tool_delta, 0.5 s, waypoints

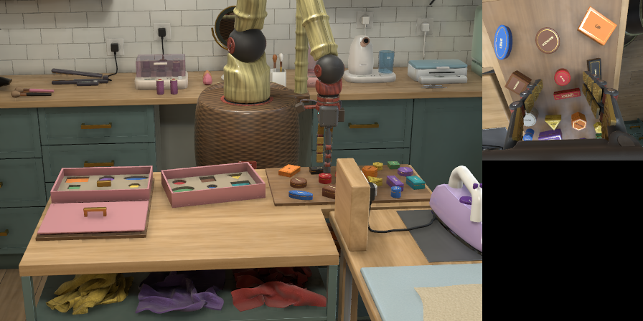R 242 756 2080, -1 100 1, 1 -1 100, 81. Camera 829, 0 34 94, 100 1 0

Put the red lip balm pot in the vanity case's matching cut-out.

R500500502500500500470
